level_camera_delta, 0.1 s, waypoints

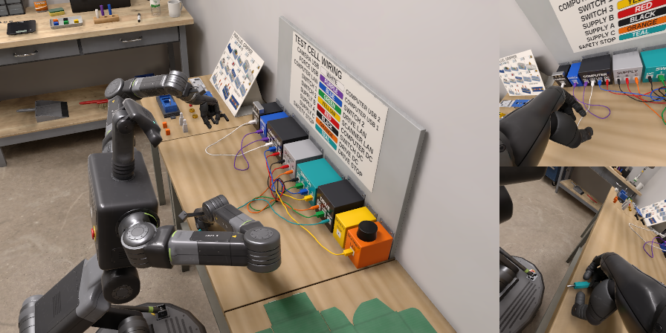R -175 1187 1216, -10 99 -4, -35 0 94, 13, tips 18 27 106, 17 67 108, 6 43 74, -10 40 66, -21 39 59. L -141 941 1552, 20 97 -17, -64 0 -77, 11, tips 15 -28 125, 15 -66 126, 6 -43 74, -10 -40 66, -21 -39 59. Base. Camera 1183, 0 59 81, 100 0 0

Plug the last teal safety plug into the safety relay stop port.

R499502500500500500499t500503500i500497500m500501499r500500500l500500500 L500500500500500500501t500500499i500500499m500500500r500500500l500500500 B500500500
